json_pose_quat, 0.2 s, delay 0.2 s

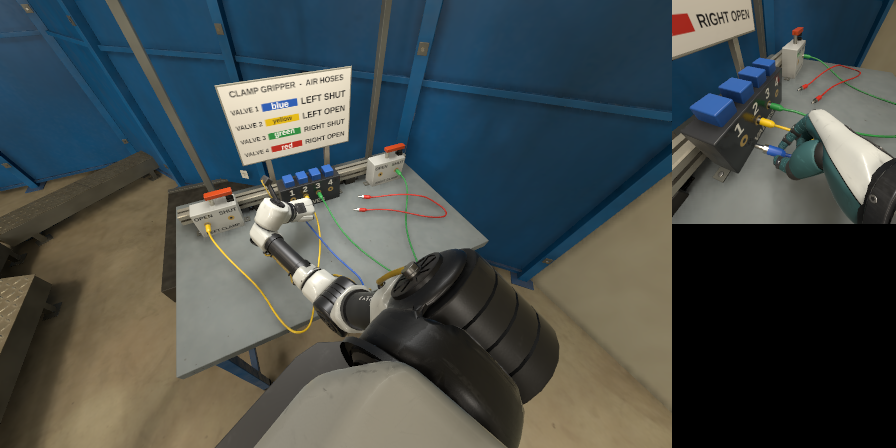R 543 -417 68, 52 -21 -83, -37 -93 0, 2, tips 15 35 124, 16 59 126, 7 45 62, -10 43 56, -22 42 51. Base. Head -48 49. Camera 44 -62 688, 44 -49 -76, -74 -67 0
{"arm": {"position": [0.543, -0.417, 0.068], "rotation": [0.057, 0.938, -0.179, 0.290], "gripper": 0.002, "thumb": [0.015, 0.035, 0.124], "index": [0.016, 0.059, 0.126], "middle": [0.007, 0.045, 0.062], "ring": [-0.010, 0.043, 0.056], "little": [-0.022, 0.042, 0.051]}, "base": [0.000, 0.000, 0.000], "head": [-0.839, 0.856]}

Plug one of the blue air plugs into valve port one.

{"arm": {"position": [0.557, -0.424, 0.065], "rotation": [0.050, 0.949, -0.206, 0.233], "gripper": 0.000, "thumb": [0.018, 0.053, 0.118], "index": [0.019, 0.042, 0.119], "little": [-0.021, 0.041, 0.051]}}
